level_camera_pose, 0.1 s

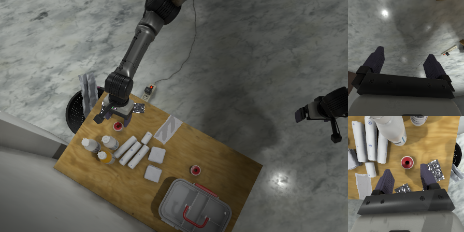R -215 980 254, -18 90 -40, -91 0 41, 63. L 501 964 255, 0 100 0, -100 0 -2, 94. Base. Camera 1054, -1 97 26, 100 1 0
R446745314482590460409500541063 L625741314500600500400500498094 B500500500

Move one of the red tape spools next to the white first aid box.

R445750311
